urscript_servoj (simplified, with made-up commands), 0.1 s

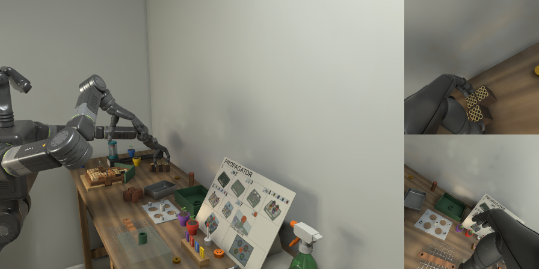R joints 110 41 -66 110 -99 102 -120, 438 -139 379, 0 0 -100, 99 10 0, 96, tips 15 -12 123, 21 106 124, 4 106 125, -13 107 122, -28 104 102. L joints 75 44 -75 49 59 -53 34, 665 462 50, 0 0 -100, -93 -38 0, 55, tips 15 -11 125, 23 -81 125, 6 -81 125, -10 -40 61, -21 -40 55. Torso joints 311. Base. Camera 364 -1448 713, 27 93 -25, 96 -28 -1
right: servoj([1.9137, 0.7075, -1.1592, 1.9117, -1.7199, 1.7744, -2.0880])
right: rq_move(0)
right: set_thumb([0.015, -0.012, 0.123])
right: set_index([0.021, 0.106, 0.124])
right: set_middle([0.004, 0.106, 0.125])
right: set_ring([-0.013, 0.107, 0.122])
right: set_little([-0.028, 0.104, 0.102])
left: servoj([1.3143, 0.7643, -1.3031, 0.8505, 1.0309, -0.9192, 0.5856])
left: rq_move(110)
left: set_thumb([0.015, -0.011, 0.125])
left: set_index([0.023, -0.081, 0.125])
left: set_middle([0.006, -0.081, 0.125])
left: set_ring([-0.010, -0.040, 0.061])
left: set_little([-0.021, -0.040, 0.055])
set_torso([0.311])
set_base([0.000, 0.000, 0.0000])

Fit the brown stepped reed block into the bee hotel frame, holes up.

right: servoj([1.9143, 0.7080, -1.1587, 1.9135, -1.7191, 1.7751, -2.0866])
left: servoj([1.3593, 0.8282, -1.2862, 0.9671, 1.0280, -1.0082, 0.6044])
left: rq_move(150)
left: set_thumb([0.015, -0.023, 0.124])
left: set_index([0.023, -0.074, 0.125])
left: set_middle([0.006, -0.074, 0.124])
left: set_ring([-0.010, -0.040, 0.060])
left: set_little([-0.020, -0.040, 0.054])
